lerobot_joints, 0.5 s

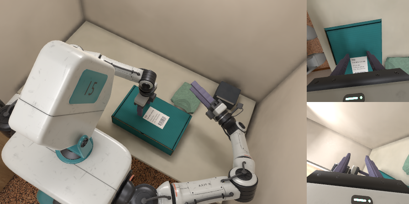R joints 95 54 -129 73 -143 -64 125, 588 -202 292, 34 94 6, 29 -5 -95, 60. L joints 89 5 -98 79 90 -81 -16, 463 -32 114, 1 -1 -100, 100 -1 1, 70. Torso joints 401. Base. Camera -39 -230 1179, 46 14 -88, 48 -87 11
{"right_j1.pos": 95.2, "right_j2.pos": 54.4, "right_j3.pos": -128.7, "right_j4.pos": 72.9, "right_j5.pos": -143.2, "right_j6.pos": -64.1, "right_j7.pos": 125.3, "right_grip.pos": 47, "left_j1.pos": 88.9, "left_j2.pos": 5.4, "left_j3.pos": -98.3, "left_j4.pos": 79.4, "left_j5.pos": 90.2, "left_j6.pos": -81.0, "left_j7.pos": -16.2, "left_grip.pos": 54, "t1.pos": 400.5, "forward.pos": 0.0, "left.pos": 0.0, "turn_left.pos": 0.0}

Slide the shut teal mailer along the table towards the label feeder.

{"right_j1.pos": 95.2, "right_j2.pos": 54.4, "right_j3.pos": -128.7, "right_j4.pos": 72.9, "right_j5.pos": -143.2, "right_j6.pos": -64.1, "right_j7.pos": 125.3, "right_grip.pos": 47, "left_j1.pos": 87.3, "left_j2.pos": 11.7, "left_j3.pos": -99.3, "left_j4.pos": 84.3, "left_j5.pos": 88.4, "left_j6.pos": -79.8, "left_j7.pos": -17.3, "left_grip.pos": 54, "t1.pos": 400.6, "forward.pos": -0.1, "left.pos": 0.0, "turn_left.pos": 0.0}
